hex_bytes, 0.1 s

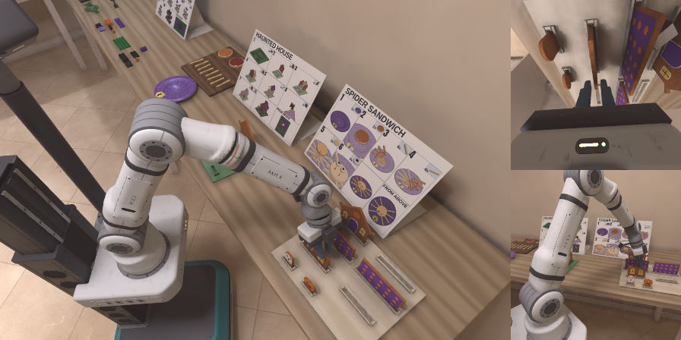R 148 826 363, 19 94 -29, 82 1 57, 17. Base. Camera 912, -4 78 62, 100 5 0

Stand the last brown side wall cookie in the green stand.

801800841800800800D82800800800
